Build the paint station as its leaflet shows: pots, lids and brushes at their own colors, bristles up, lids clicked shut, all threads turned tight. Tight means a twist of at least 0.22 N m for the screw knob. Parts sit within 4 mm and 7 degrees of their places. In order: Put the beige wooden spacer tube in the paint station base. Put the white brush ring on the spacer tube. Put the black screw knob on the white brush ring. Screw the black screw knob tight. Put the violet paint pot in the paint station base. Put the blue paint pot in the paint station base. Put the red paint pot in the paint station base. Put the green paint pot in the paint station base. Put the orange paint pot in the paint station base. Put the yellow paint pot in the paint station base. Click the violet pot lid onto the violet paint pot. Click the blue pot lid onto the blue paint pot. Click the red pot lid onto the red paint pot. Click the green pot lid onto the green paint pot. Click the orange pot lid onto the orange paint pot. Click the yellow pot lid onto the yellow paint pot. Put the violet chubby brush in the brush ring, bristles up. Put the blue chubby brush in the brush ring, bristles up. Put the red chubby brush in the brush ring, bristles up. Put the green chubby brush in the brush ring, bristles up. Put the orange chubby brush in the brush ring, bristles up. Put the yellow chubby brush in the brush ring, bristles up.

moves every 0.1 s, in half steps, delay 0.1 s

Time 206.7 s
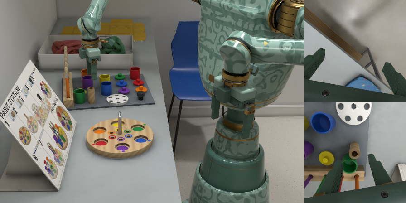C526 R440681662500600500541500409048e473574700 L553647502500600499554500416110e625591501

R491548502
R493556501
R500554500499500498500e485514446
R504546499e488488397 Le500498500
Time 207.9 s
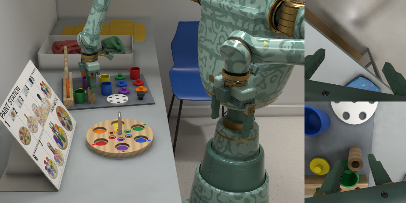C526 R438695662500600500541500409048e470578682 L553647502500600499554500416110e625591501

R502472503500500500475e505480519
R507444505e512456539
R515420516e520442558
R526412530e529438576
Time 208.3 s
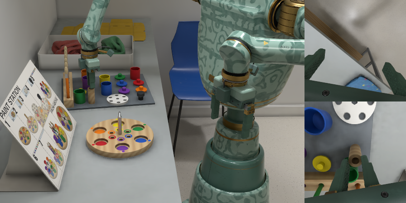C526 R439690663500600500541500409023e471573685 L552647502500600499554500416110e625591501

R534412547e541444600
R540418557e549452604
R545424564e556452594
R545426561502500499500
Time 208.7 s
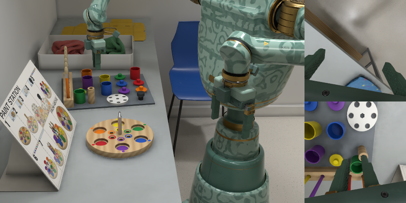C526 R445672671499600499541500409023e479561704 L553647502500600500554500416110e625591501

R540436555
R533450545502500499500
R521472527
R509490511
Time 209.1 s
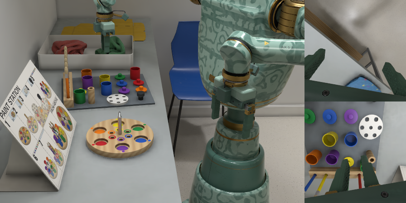C526 R453659682499600499541500409023e491552718 L553647502500600500554500416110e625591501

hold
hold
hold
R501498504
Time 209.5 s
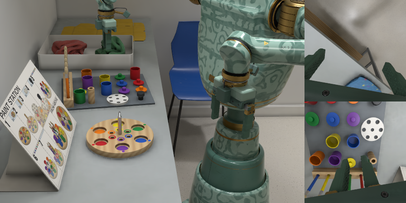C526 R454658683500600500541500409023e492551719 L553647502500600499554500416110e625591501

R500496513500504500500e509506518
R499494524499508498500e515522539
R499494534498512497500e522536557
R501498540498514497500e526552569
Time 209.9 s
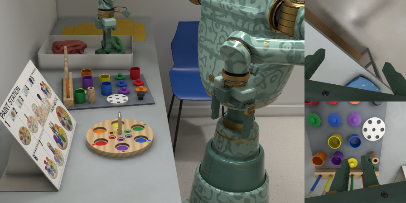C526 R454657686500600500538500408023e494553723 L553647502500600500554500416110e625591501

R505504539499514496500e527570573
R506514531498512494500e524590570
R505522516497508492500e517608558
R502528499498504494500e505624539
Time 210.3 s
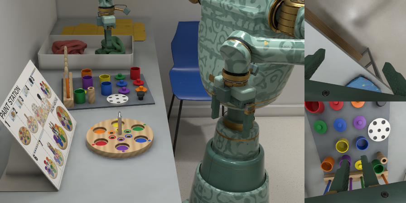C526 R455658693503600497529496404023e500567738 L553647502500600499554500416110e625591501

R495530478499498496500e496628521
R489526460502494499500
R484520447504490502500e470612475
R479512438504488505500
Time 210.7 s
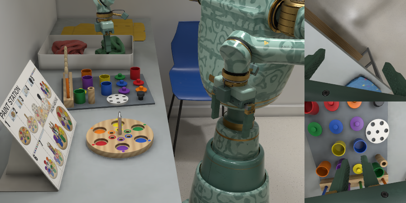C526 R454663689507600496529494405023e499593742 L553647503500600499554500416110e625591501

R474500434503488508500
R477496442505488509500
R481492454505490509500
R488494469502494506500
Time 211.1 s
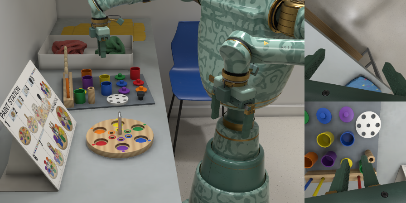C526 R449665677503600499538498407023e492610734 L553647502500600499554500416110e625591501

R493496485
hold
hold
hold
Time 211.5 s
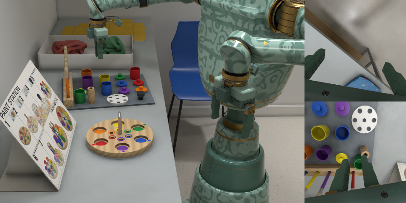C526 R447664672501600500540500408023e490613730 L553647502500600499554500416110e625591501

hold
R502476499
R496458495500500500518
R476474473501502502500
R458512449501504502520
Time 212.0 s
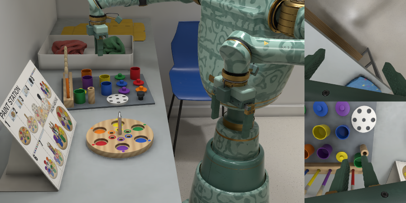C526 R447659672500600500540500408028e489612730 L553647502500600499554500416110e625591501

R459552451498504501500
R472582468
R488598484
R494600492
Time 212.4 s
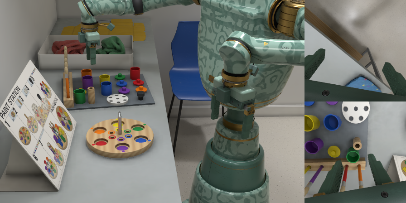C526 R439668663500600500538500408048e485620719 L552647502500600499554500416110e625591501

R498588497
R499570498501502502500
R500540500e511524491
R501514502
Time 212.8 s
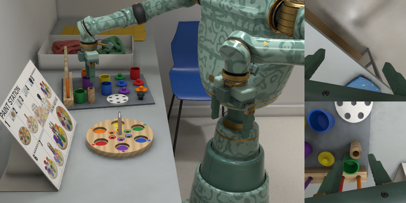C526 R438686662500600500538500407048e487629716 L553647502500600499554500416110e625591501

hold
hold
R502516499
R502532496
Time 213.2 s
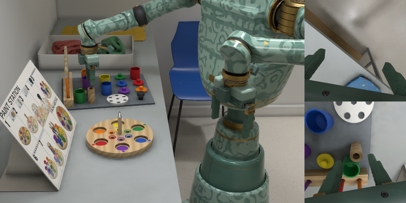C526 R438688662499600500538500407048e488631715 L553647502500600499554500416110e625591501

R503544498
R500544500
R500542500
R502538499
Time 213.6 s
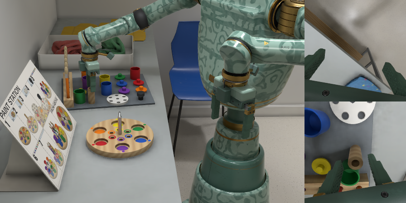C526 R439696662500600500538501407048e489634713 L553647502500600499554500416110e625591501

R501524502
hold
hold
R500498500500500500474
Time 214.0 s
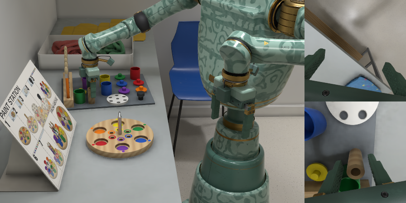C526 R439701662499600500538501407048e490636712 L553647502500600499554500416110e625591501

hold
hold
hold
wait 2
R502470499
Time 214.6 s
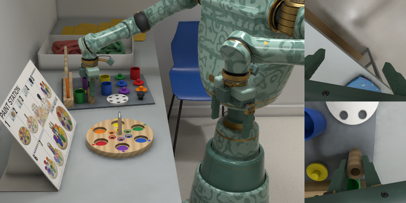C526 R439701662499600500538501407027e490636712 L553647502500600499554500416110e625591501

R503440498
R507416487
R515410470
R524414450
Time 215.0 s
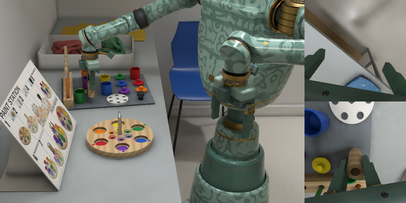C526 R439691661499600500537500407027e488632714 L553647502500600499554500416110e625591501

R534426433
R540442418
R542452411e474498444
R544458407e475500436
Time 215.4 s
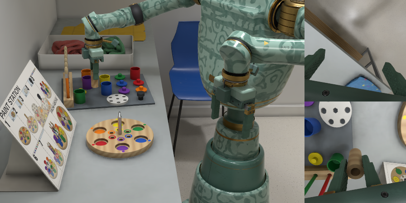C526 R445676648499600500537501407027e483628709 L553647502500600499554500416110e625591501

R545462406
R545462406500502500500
R545462409
R545464409
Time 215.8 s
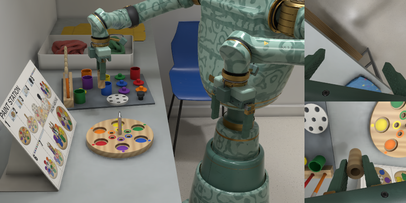C526 R454668628499600501537501407027e477626695 L553647502500600499554500416110e625591501

R545464409497500500500e487484419
R545464409e492484415
R547466407e496480414
R545474406499502498500e502480409
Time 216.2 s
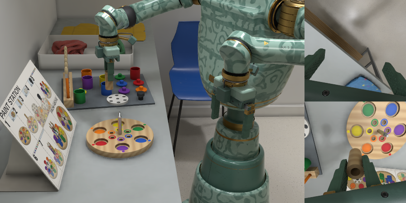C526 R464660609499600500536501407027e474622678 L553647502500600499554500416110e625591501

R544488410e510490413
R532518437e517512441
R517540466e521530471
R505532491
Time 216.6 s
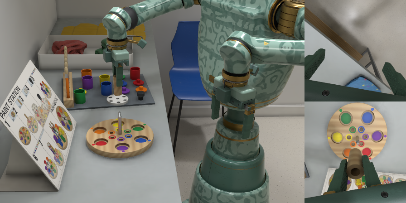C526 R472658591500600501535501406027e476620661 L553647502500600499554500416110e625591501

hold
R501502502
hold
R500502500
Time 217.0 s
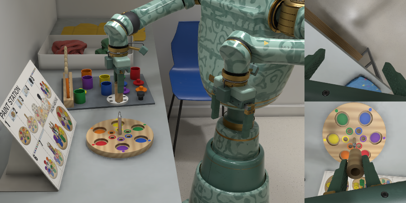C526 R473663590500600500535500406027e477623660 L553647502500600499554500416110e625591501

R500516503
R501532504501500502500
R502542503
R502544503
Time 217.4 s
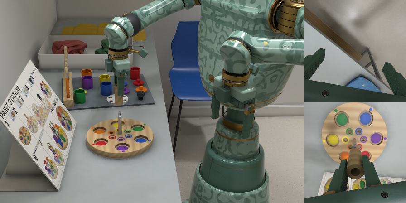C526 R473666590499600500535500406027e478625660 L553647502500600499554500416110e625591501

R502538503
R500532503
R501528502e513522500
R501526502e513522500
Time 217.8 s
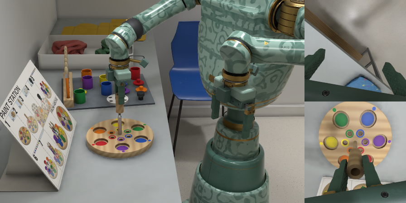C526 R473674590499600501535501407027e481630661 L553647502500600499554500416110e625591501

R501528502
R500532500
R500544500
R500556500
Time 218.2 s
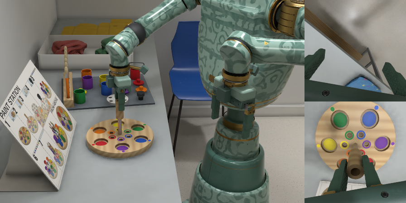C526 R473681590499600501536501407027e483634661 L553647502500600499554500416110e625591501

R500562503
R501558502
R501544502
R501532502
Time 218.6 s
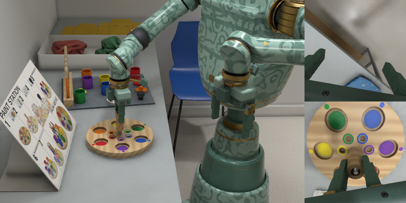C526 R473693590499600501536501407027e487640661 L553647502500600499554500416110e625591501

hold
R501504502
R501502502
hold
R501502502500500500512
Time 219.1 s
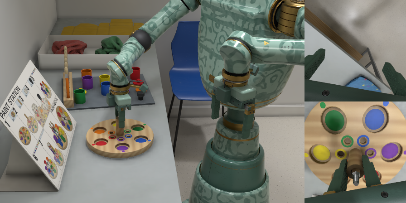C526 R473697590499600500536501407027e489641661 L553647502500600499554500416110e625591501

hold
hold
R500498500
hold
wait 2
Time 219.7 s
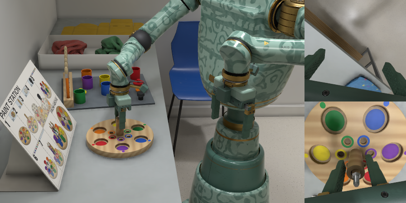C526 R473697591499600500536501407039e489641661 L553647502500600499554500416110e625591501

R500470500
R501440502
R501414502
R501404504500500500505
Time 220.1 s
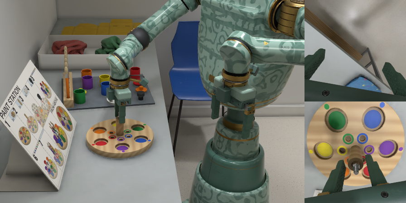C526 R473689591499600500536501407039e487639661 L553647502500600499554500416110e625591501

R497412525500498500500
R494434548502492499520
R492462567502480499500e480488559
R492484580502470499520e491502573
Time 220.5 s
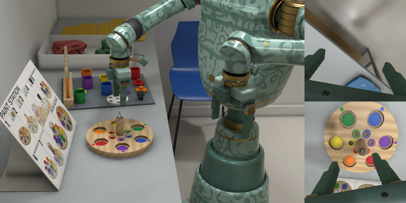C526 R472674597498600500539501408064e480631666 L553647502500600500554500416110e625591501

R492500593502466499500e498508588
R489508603500464500520e504508599
R489514608500464500500e513510604
R489514608502466499500e520506604
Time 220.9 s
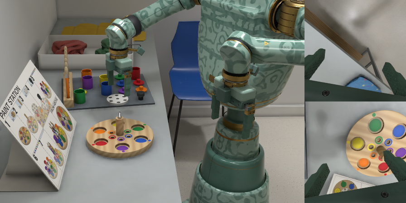C526 R470674616499600499561500421104e480633684 L553647502500600500554500416110e625591501

R489514608503466500500e525500600
R489516608503466500500e529494602
R490516610503466500500e535488600
R490514607502466499503
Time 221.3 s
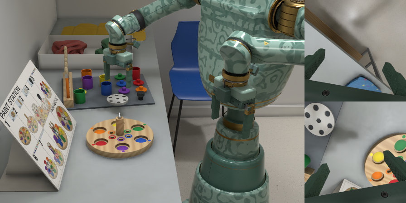C526 R468677638499600499578500438104e485633706 L553647502500600500554500416110e625591501

R491516601502464499500
R490520594501466502500
R490528581501472502500
R493540569502478499500
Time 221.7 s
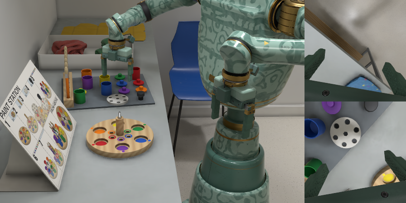C526 R466681659499600499591500459107e493628724 L553647502500600500554500416110e625591501

R495566545
R497586522e528540501
R501588507
R501572502
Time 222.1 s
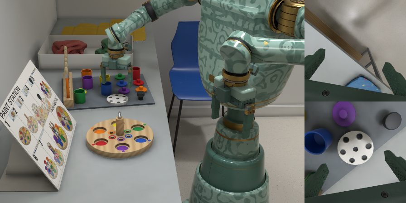C526 R465695667501600500594499466107e499629730 L553647502500600499554500416110e625591501

R502540499500500503500
R502514499
hold
hold
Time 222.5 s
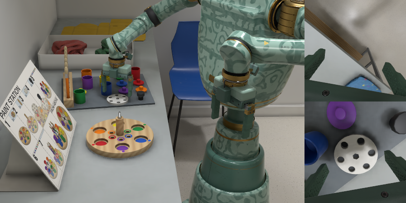C526 R465703667500600500594500466107e502635729 L553647502500600499554500416110e625591501

hold
R502514499
R503530500
R503538500
R502534499
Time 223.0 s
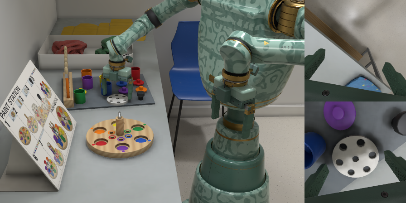C526 R466707667500600500594500466107e502636728 L553647502500600499554500416110e625591501

R500520500
R501506502
hold
R500500500500500500475
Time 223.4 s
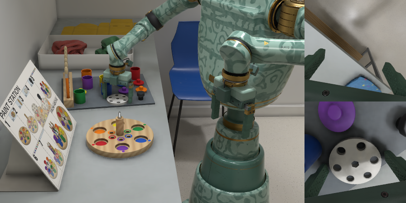C526 R466710667500600500594500466107e504639727 L553647502500600499554500416110e625591501

hold
hold
hold
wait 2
R500468500
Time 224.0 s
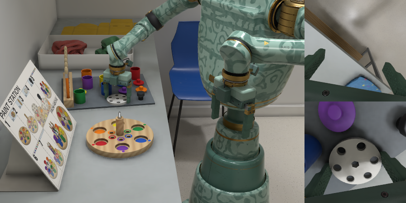C526 R466710667499600500594500466091e504639727 L553647502500600499554500416110e625591501

R502436499
R500408500
R502396493
R504400469
